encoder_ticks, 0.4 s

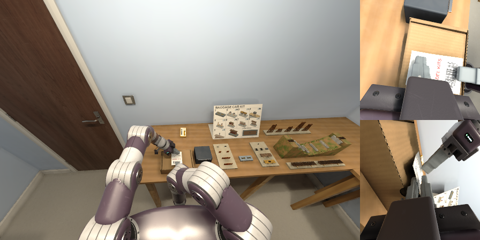R joints -46 59 71 56 45 -82 -85, 448 -11 91, 98 1 -21, 21 0 98, 8. L joints -8 78 -1 74 -115 -43 44, 538 -14 94, 1 -62 -78, -100 -1 0, 0. Torso joints 915. Base. Camera 26 -4 915, 72 -4 -69, -6 -100 0
1522,2718,2854,2687,2559,1114,1077,8,1959,2939,2035,2892,734,1561,2545,0,915,0,0,2048

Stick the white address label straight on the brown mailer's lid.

1514,2702,2861,2701,2565,1111,1081,13,1960,2961,2035,2871,736,1562,2543,0,915,0,0,2048
